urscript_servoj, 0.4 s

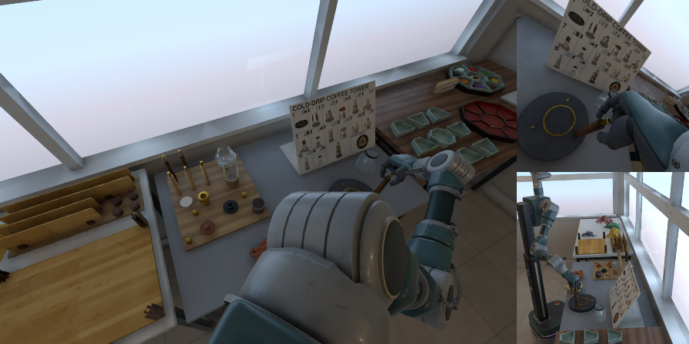R joints -37 16 97 79 60 -68 -41, -88 -678 167, 2 -1 -100, 58 -82 2, 10, tips 7 30 125, 24 65 126, 6 45 69, -10 42 62, -21 41 56. Torso joints 811. Base. Head -61 53. Camera 83 -71 804, 29 -53 -80, -88 -48 0
servoj([-0.6435, 0.2762, 1.6950, 1.3757, 1.0392, -1.1860, -0.7182])
rq_move(229)
set_thumb([0.007, 0.030, 0.125])
set_index([0.024, 0.065, 0.126])
set_middle([0.006, 0.045, 0.069])
set_ring([-0.010, 0.042, 0.062])
set_little([-0.021, 0.041, 0.056])
set_torso([0.811])
set_base([0.000, 0.000, 0.0000])
set_head([-1.0703, 0.9212])

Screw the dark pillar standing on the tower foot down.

rq_move(255)
set_thumb([0.012, 0.049, 0.122])
set_index([0.022, 0.046, 0.121])
set_little([-0.021, 0.041, 0.055])
set_head([-1.0686, 0.9211])
